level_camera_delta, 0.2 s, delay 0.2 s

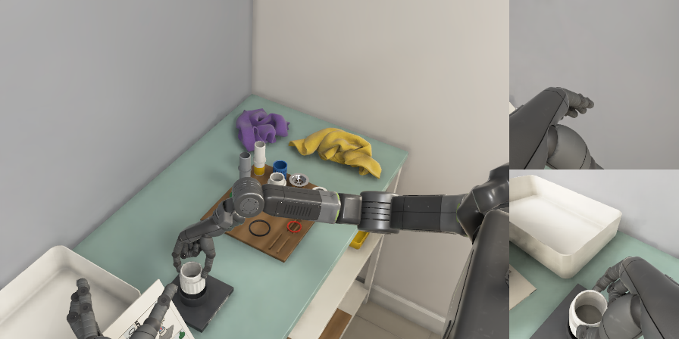R -127 1031 810, -12 88 -45, -96 0 27, 29, tips 15 17 124, 15 75 125, 6 45 62, -10 43 56, -22 42 51. L -161 621 452, 2 -17 98, 100 1 -2, 96, tips 15 12 123, 21 -106 124, 4 -106 125, -13 -107 122, -28 -104 102. Base. Camera 1142, 1 66 75, 100 -2 0

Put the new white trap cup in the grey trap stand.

R501516500500499501485t502521496i503479495m500500500r500500500l500500500 L500500500
